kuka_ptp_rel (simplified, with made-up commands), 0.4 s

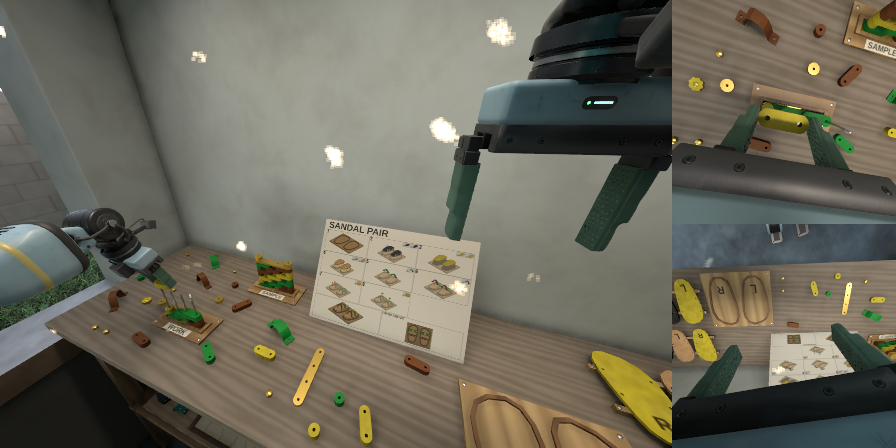R joints 148 28 -78 91 -57 115 -107, 412 -129 451, 0 0 -100, 0 100 0, 110. L joints 103 64 -70 61 -91 78 -15, 596 565 147, 31 -12 -94, -19 -98 6, 58. Torso joints 427. Base. Camera 193 15 549, 89 15 -43, 16 -99 0

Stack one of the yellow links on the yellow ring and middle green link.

L: PTP_REL {A1 -0.53, A2 -0.51, A3 -0.01, A4 -1.14, A5 0.06, A6 -0.63, A7 -0.74}
L: GRIP(48.6)
